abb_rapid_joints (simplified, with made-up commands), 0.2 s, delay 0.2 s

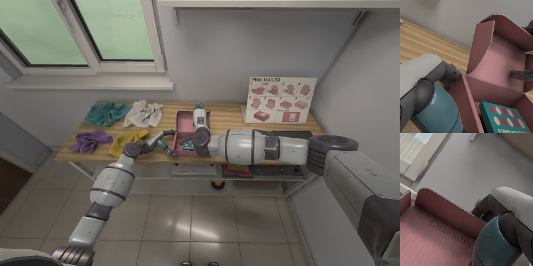R joints 71 28 -96 98 -31 -75 105, 769 20 913, 74 1 -67, 67 -1 74, 79, tips 21 2 153, 29 102 152, 6 102 152. L joints 19 23 -9 88 83 -45 5, 662 149 797, 2 -89 -46, -100 -2 0, 119, tips 21 21 147, 30 -136 150, 6 -130 154. Torso joints 540. Base. Head 1 50. Camera 142 2 1513, 64 1 -77, 2 -100 0
T_ROB_R: MoveAbsJ [70.7,27.7,-95.6,97.7,-31.1,-75.0,105.3], v10, fine, tool0;
T_ROB_R: g_MoveTo 79.2;
T_ROB_R: Set_thumb [20.9,2.2,152.6];
T_ROB_R: Set_index [29.2,101.8,151.8];
T_ROB_R: Set_middle [5.9,102.0,151.7];
T_ROB_L: MoveAbsJ [18.5,23.3,-9.0,88.1,82.9,-45.3,5.3], v10, fine, tool0;
T_ROB_L: g_MoveTo 119.0;
T_ROB_L: Set_thumb [21.0,20.7,146.7];
T_ROB_L: Set_index [30.1,-135.8,150.2];
T_ROB_L: Set_middle [6.4,-129.9,154.0];
Set_torso [539.6];
Set_base [0.0,0.0,0.0];
Set_head [1.1,50.0];

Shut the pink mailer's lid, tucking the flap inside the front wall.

T_ROB_R: MoveAbsJ [70.5,28.0,-95.5,98.9,-29.4,-75.6,103.6], v30, fine, tool0;
T_ROB_R: g_MoveTo 15.5;
T_ROB_R: Set_thumb [23.6,51.0,146.5];
T_ROB_R: Set_index [29.0,80.9,152.1];
T_ROB_R: Set_middle [5.8,90.3,152.2];
T_ROB_L: MoveAbsJ [18.6,23.3,-9.1,88.2,82.5,-45.2,5.6], v10, fine, tool0;
T_ROB_L: g_MoveTo 118.4;
T_ROB_L: Set_thumb [20.0,12.2,148.6];
T_ROB_L: Set_index [30.1,-122.0,154.7];
T_ROB_L: Set_middle [5.4,-123.1,154.6];
Set_base [0.1,0.0,0.0];
